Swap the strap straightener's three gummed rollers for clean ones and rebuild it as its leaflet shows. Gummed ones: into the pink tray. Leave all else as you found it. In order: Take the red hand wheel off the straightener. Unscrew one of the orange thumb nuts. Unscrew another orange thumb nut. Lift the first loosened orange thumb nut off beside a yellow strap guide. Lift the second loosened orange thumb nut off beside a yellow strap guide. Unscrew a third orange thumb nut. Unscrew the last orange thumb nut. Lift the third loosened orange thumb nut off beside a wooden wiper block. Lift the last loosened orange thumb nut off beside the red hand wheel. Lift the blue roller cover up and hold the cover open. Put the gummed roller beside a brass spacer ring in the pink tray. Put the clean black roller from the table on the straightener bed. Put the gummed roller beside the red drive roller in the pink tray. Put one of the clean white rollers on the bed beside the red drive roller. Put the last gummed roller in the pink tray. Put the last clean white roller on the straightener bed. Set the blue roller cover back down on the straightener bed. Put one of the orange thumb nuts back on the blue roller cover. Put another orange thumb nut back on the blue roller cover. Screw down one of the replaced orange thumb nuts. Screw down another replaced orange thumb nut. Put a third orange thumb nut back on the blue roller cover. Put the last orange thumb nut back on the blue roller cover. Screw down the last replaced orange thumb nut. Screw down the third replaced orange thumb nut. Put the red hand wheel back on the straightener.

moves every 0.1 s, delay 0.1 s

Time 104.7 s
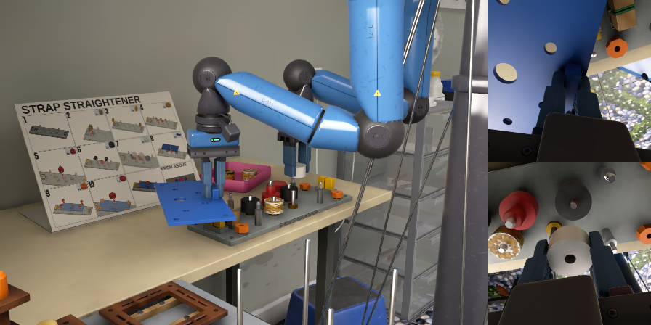C513 R530580556500600501570499571041e604540583 L483575500500600500597500526013e559540484

R496512489
hold
hold
hold
R500503499
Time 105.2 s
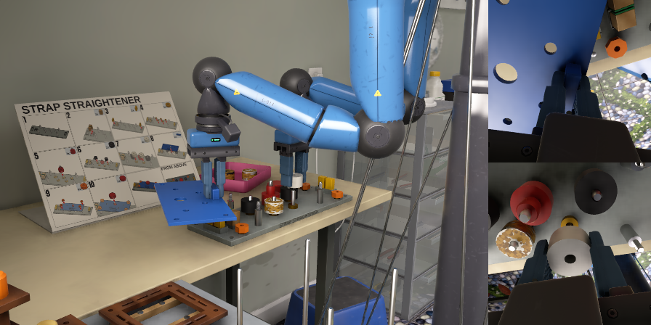C513 R528584552500600500570500571041e601540582 L484575500500600500597500526013e559540484

R500507499
R500509500
R500509500
R501510500
R500511500
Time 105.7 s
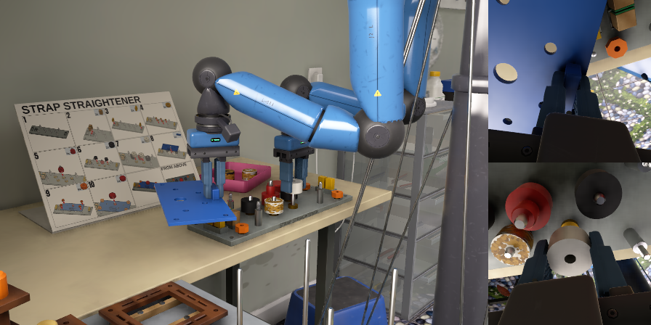C513 R528588552500600500570500571041e601540582 L484575500500600500597500526013e559540484

R500511500
R500511500
R500510500
R500509500
R500507500
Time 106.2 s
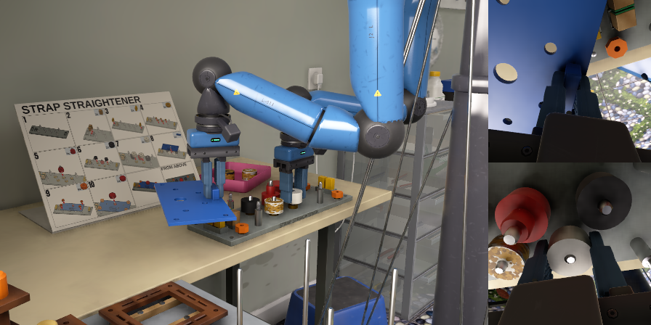C513 R528594552500600500570500571041e602540582 L484575500500600500597500526013e559540484

R500504500
hold
hold
R500501500500501500515
hold
hold
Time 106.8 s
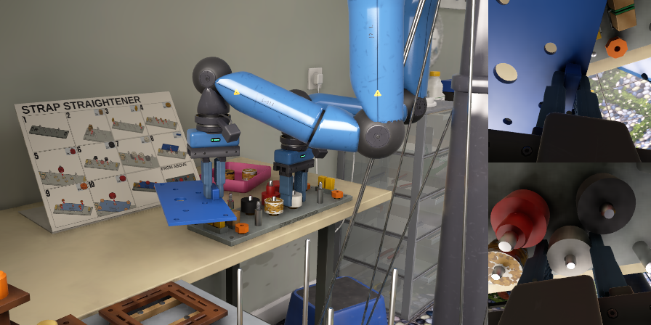C513 R528595552500600500570500571041e602540583 L484575500500600500597500526013e559540484

hold
R500500500
hold
R500496500
R500491500
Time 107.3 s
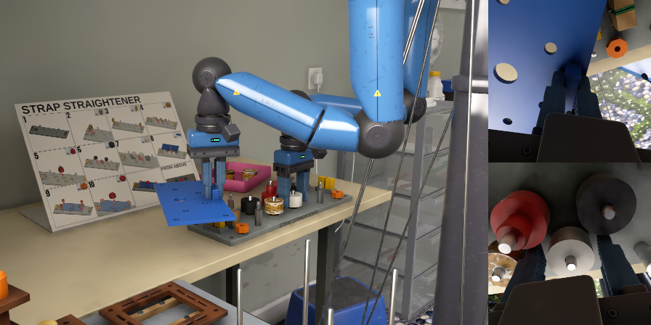C513 R528596552500600500571500571056e602540583 L483575500500600500597500526013e559540484

R500484500
R501479500
R497477496
R490478490
R483484483
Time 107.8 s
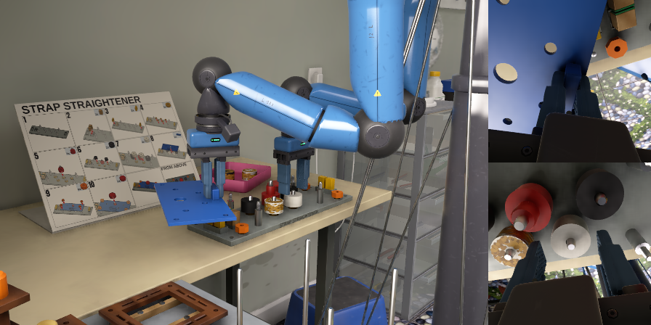C513 R528587551500600500571500571056e601540582 L484575500500600500597500526013e559540484

R477493476
R478503476
R483512482
R490519490
R496523496
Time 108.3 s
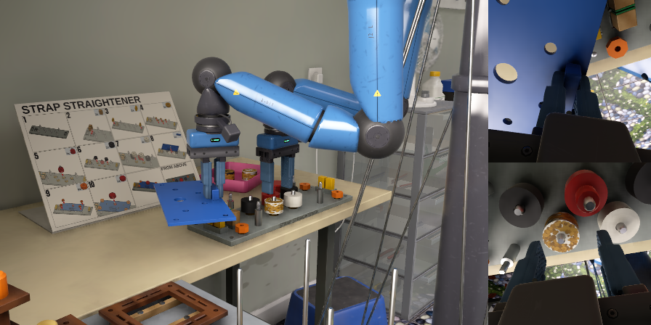C513 R517585541501600500571499571056e588539576 L483575500500600500597500526013e559540484

R500521499
R501517501
R500511501
R500504500
hold
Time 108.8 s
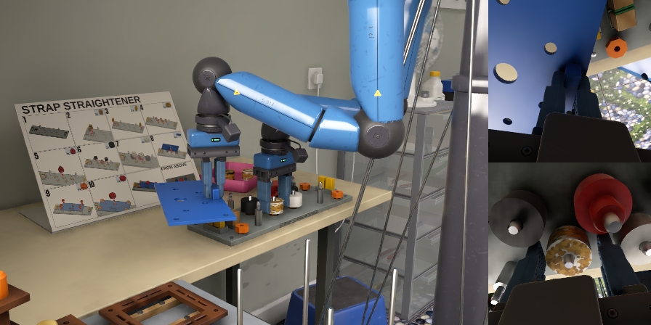C513 R516595540500600500571500571056e587539575 L484575500500600500597500526013e559540484

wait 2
R500500500500500500460
R500500500500500500460
R500500500500500500460
hold
R500499500500500500460
R501499500500500500490
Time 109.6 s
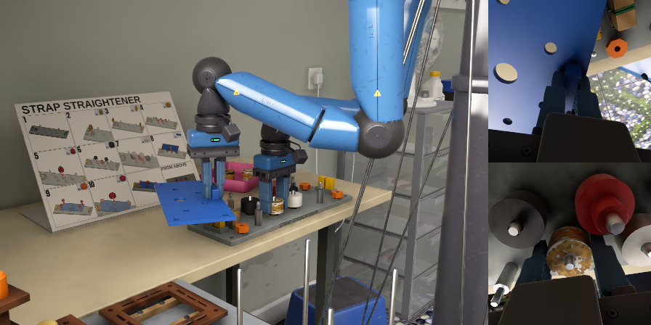C513 R516596540500600500571500571043e588539575 L483575500500600500597500526013e559540484

R500496500500500501490
R500491500500499501490
R501484500
R501478500
R498472507500499499500
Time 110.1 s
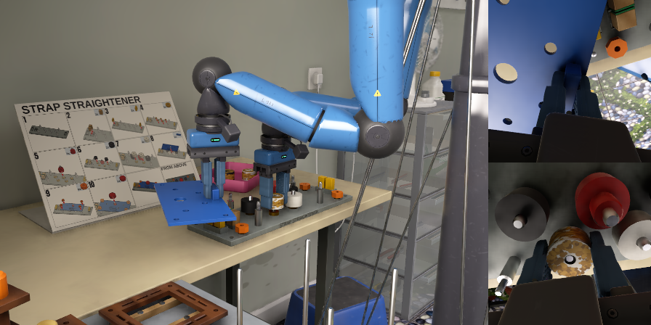C513 R516592540499600500570501571043e588539576 L483575500500600500597500526013e559540484

R495467518500496499500
R490472532500494500500
R486485545501493500500
R484495552501493500500
R483499553501494500500
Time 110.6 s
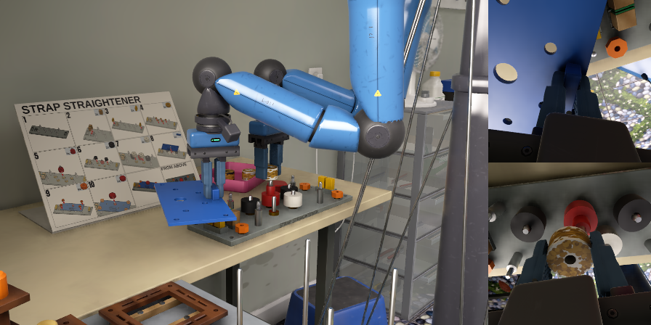C513 R512578553500600500564500577043e586539577 L484575500500600500597500526013e559540484

R483500553501494500500
R484500554501494500500
R483500554500494500500
R483500554500494500500
R483503554501493501500
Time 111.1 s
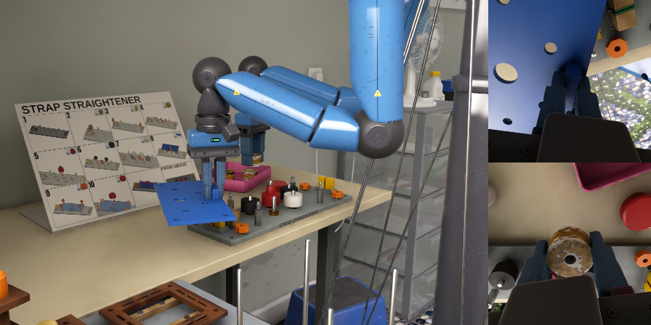C513 R503578582500600499555501584043e581538582 L484575500500600500597500526013e559540484

R483507553501493501500
R486516544501493500500
R491530529501494500500
R496534514501495501500
R499528505
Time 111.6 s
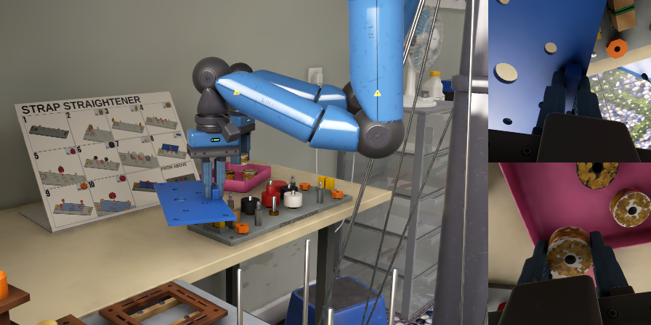C513 R496585606501600499544500590043e573536588 L483575500500600500597500526013e559540484

R500521501
R500518500
R500515500
R500511500
R500506500
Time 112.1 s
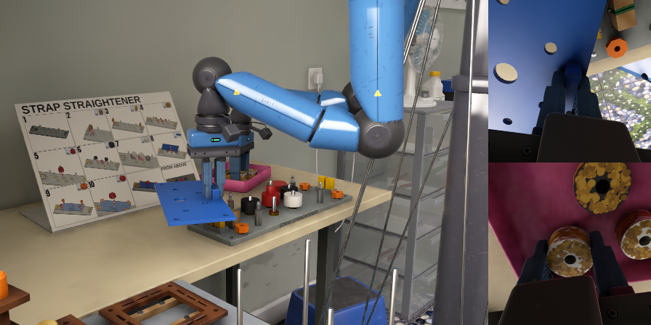C513 R496598608499600500542500591043e573536588 L484575500500600500597500526013e559540484

R500502500
hold
hold
R500500499500500500513
hold
hold
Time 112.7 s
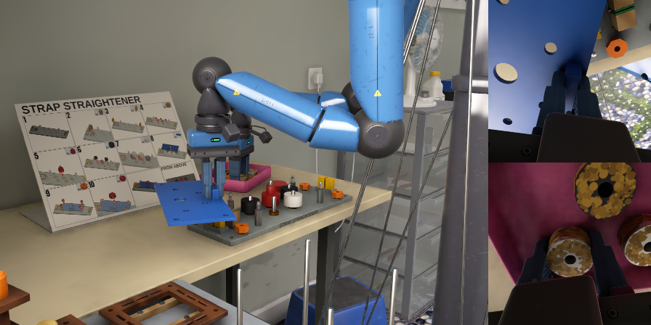C513 R496599607499600500542500591043e573536588 L484575500500600500597500526013e559540484

hold
hold
hold
R501496500
R501491500
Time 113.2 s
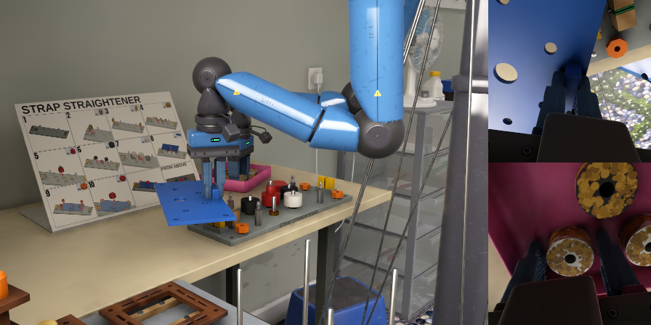C513 R495599607499600500542500591056e573536588 L484575500500600500597500526013e559540484

R500485500
R500480500
R496478492500503500500
R490479477500507499500
R485484463500509499500
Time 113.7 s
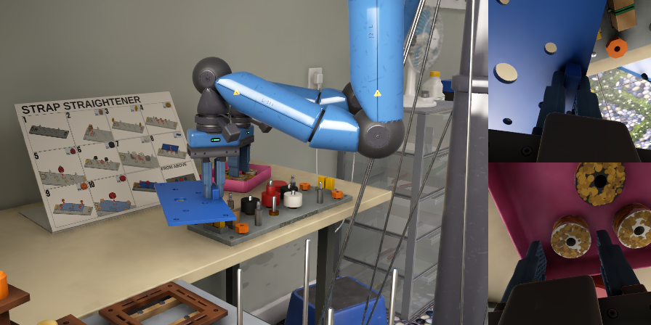C513 R495591606499600500543500590056e573536588 L484575500500600500597500526013e559540484

R481492454500510500500
R479498451500510500500
R479500451500509500500
R479500451499509500500
R480500451499510500500
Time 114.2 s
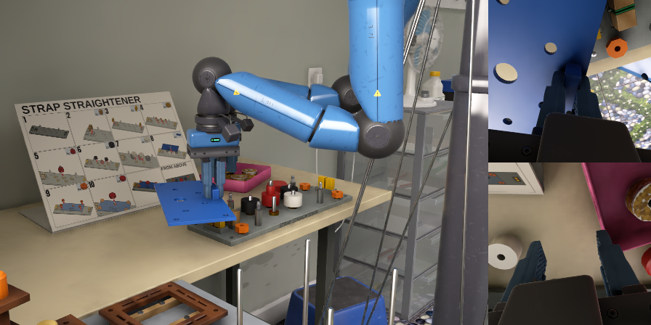C513 R484587582500600501559499581056e564533582 L483575500500600500597500526013e559540484

R482501457499509501500
R486504467500507501500
R492504480500504500500
R497502492499502500500
hold
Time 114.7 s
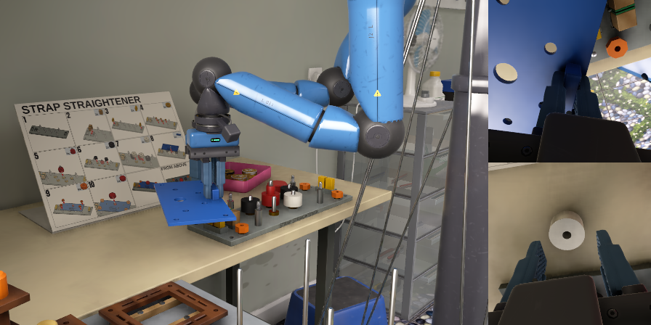C513 R476588562500600501570499572056e555528574 L483575500500600500597500526013e559540484

hold
hold
R500508500
R500516500
R500521501
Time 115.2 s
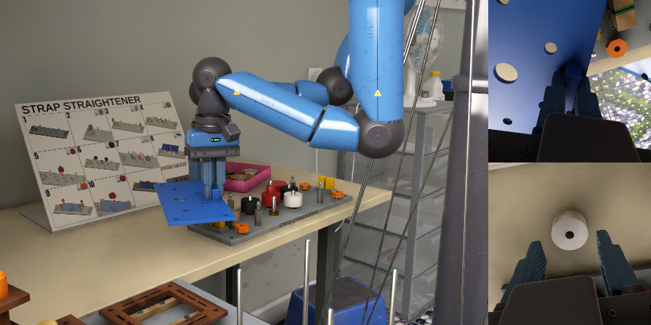C513 R475590562500600500570500571056e554528574 L484575500500600500597500526013e559540484

R500521501
R500518500
R500512500
R501506500
hold
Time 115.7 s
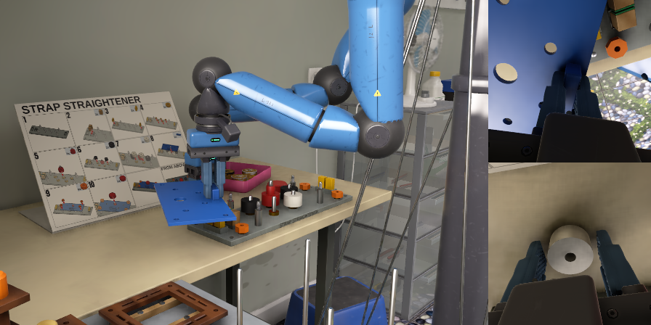C513 R475600562500600500570500571056e553527574 L483575500500600500597500526013e559540484

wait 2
R500500500500500500460
R500500500500500500460
R500499500500500500460
hold
R500500500500500500460
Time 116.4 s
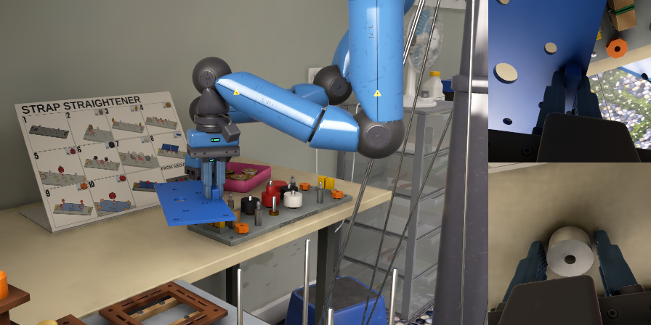C513 R475600562500600500570500571046e553527574 L483575500500600500597500526013e559540484

R500500500500500500460
hold
hold
R501493500
R501480500
R501467499
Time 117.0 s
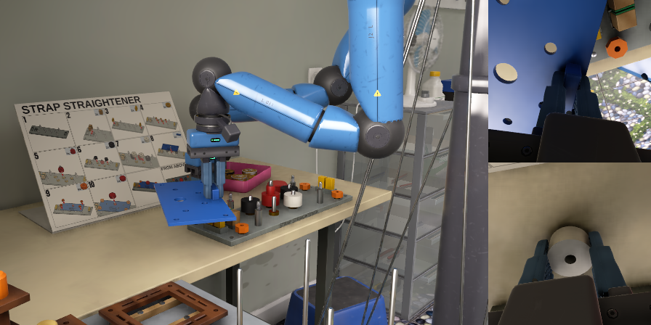C513 R475598562500600500570500571040e553527574 L483575500500600500597500526013e559540484

R503458498
R512459493
R526468486
R537481481
R543492478
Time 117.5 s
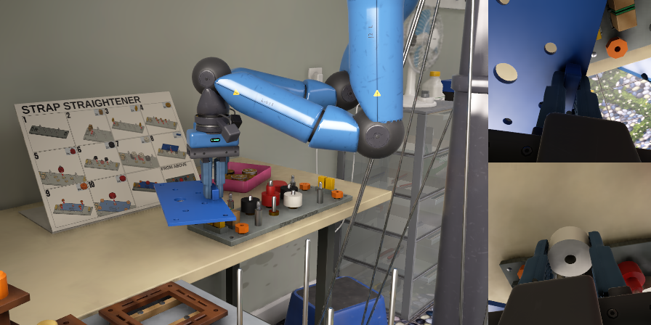C513 R483579557499600500570501571040e560531574 L483575500500600500597500526013e559540484

R545499477
R545501477
R544502477
R543504477
R536509481
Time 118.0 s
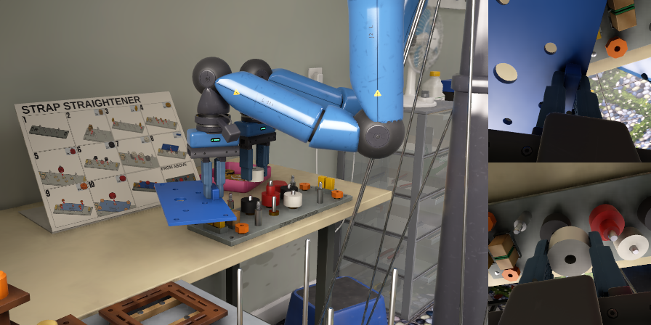C513 R507578545499600500570500571040e578537573 L484575500500600500597500526013e559540484

R524515488
R513514494
hold
R501502500
hold
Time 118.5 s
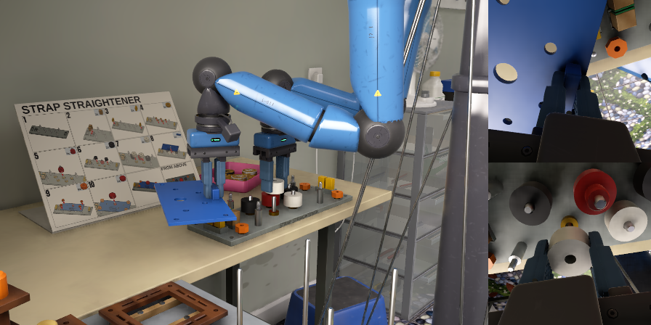C513 R516583540500600500570500571040e587539575 L483575500500600500597500526013e559540484

hold
R500503500
R500507501
R499508501
R500508500
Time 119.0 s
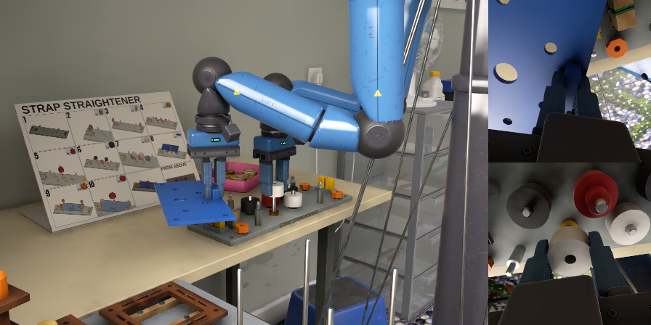C513 R516586540500600500570500571040e587539575 L484575500500600500597500526013e559540484

R500509500
R500511501
R500512501
R500512501
R500510501
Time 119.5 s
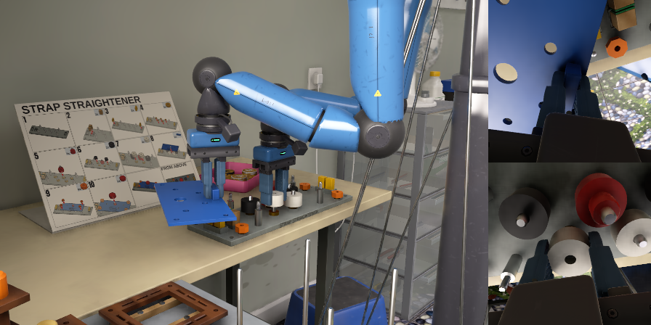C513 R516592540500600500570500571040e587539575 L484575500500600500597500526013e559540484

R500509501
R500507501
R500504501
R500502501
hold
hold
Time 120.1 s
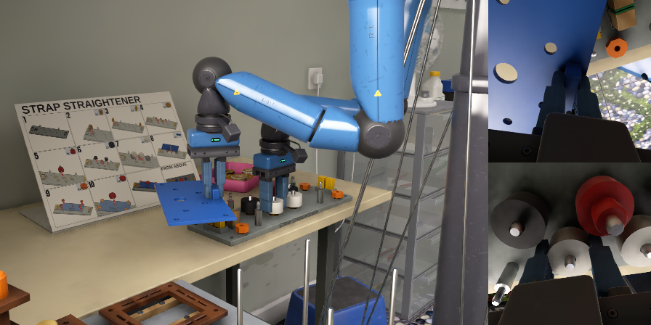C513 R516595540500600500570500571040e588539576 L484575500500600500597500526013e559540484

R500500500
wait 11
R500500500500500500516
hold
hold
hold
hold
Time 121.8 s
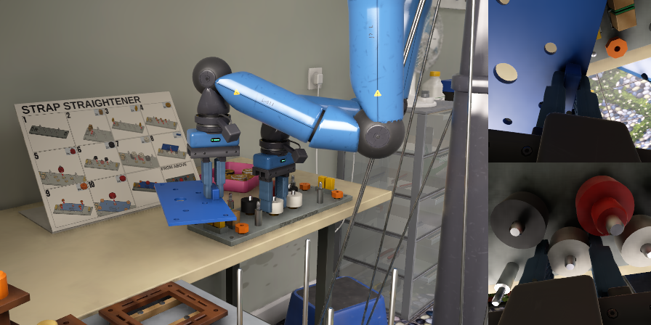C513 R516595540500600500570500571040e587539575 L484575500500600500597500526013e559540484

hold
R500499500
R500495500
R501489501
R501483501
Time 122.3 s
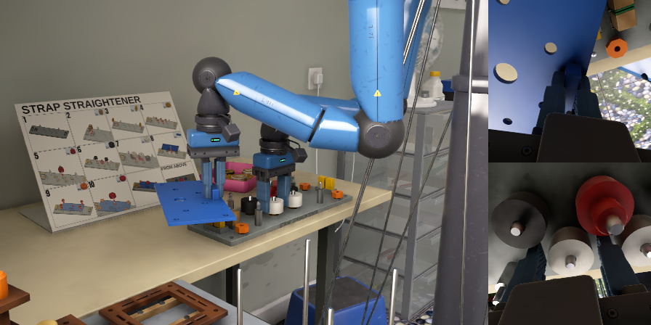C513 R516595540500600500570500571056e587539575 L483575500500600500597500526013e559540484

R501478501
R507471506
R517466513 L501499501
R529476522 L510498510500506500500
R539490530 L521498520500514500500
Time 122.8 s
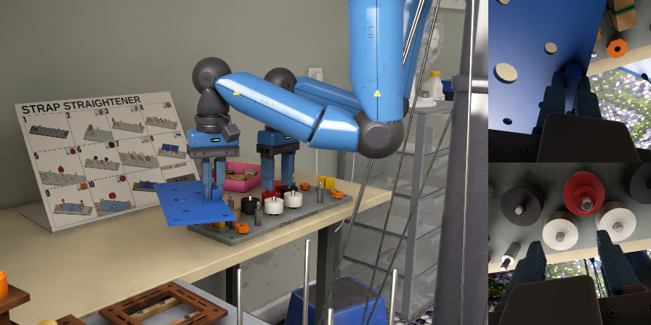C513 R519581543500600500570500571056e590540577 L484575500500600500597500526013e559540484

R543498534 L530499529500520501500
R544500534 L536499535500524501500
R544500534 L538499537500525500500
R543500534 L538499537501525499500
R542501533 L538499537501526499500
